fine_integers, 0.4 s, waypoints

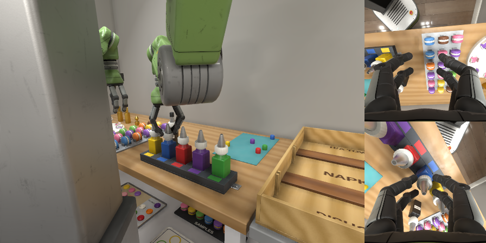R 320 -123 983, 0 0 -100, -32 95 0, 30, tips 18 -23 147, 18 23 147, -18 23 147, -18 -23 147. L 436 101 1045, 0 0 -100, 66 75 0, 52, tips 19 34 146, 18 -34 146, -18 -34 146, -18 34 146. Base. Camera -285 -227 1170, 96 8 -25, 7 -100 -4
32038,-12339,98337,5048,-31002,-15,2954,1832,-2264,14677,1842,2291,14689,-1842,2276,14671,-1842,-2297,14667,43557,10107,104538,11141,29365,-46,5231,1856,3436,14630,1842,-3394,14648,-1842,-3440,14645,-1842,3431,14647,0,0,0

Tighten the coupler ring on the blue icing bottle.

31925,-12303,98311,18900,-25167,22,2948,1816,-2313,14659,1842,2341,14673,-1842,2251,14668,-1842,-2265,14659,43557,10110,104544,11141,29365,-32,5338,1856,3510,14631,1842,-3426,14652,-1842,-3474,14650,-1842,3537,14649,4,2,-1
